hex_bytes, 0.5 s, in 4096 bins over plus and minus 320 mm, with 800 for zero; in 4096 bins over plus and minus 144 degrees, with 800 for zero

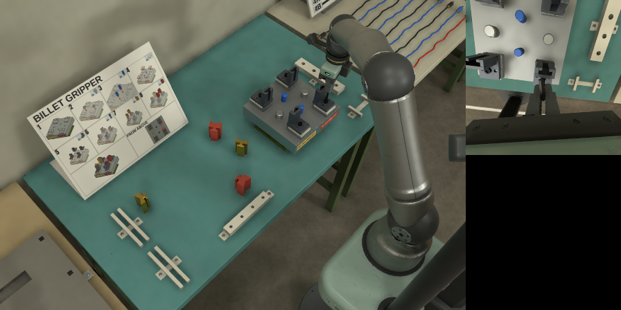R 292 1059 976, 0 100 1, 53 -1 85, 6. Base. Camera 1251, 0 82 57, 100 0 0

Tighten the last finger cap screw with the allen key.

7FD80B8028017F7B89FF7800800800
